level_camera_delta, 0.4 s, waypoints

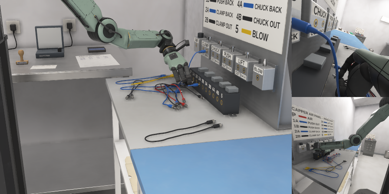R 184 445 1495, 35 91 -19, 4 -22 -97, 0, tips 19 42 130, 25 66 133, 8 54 76, -14 52 68. Base. Camera 477, 0 32 95, 100 1 0

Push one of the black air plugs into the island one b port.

R502503499501508505500t504508497i501491495m500500500r500500500 B500500500
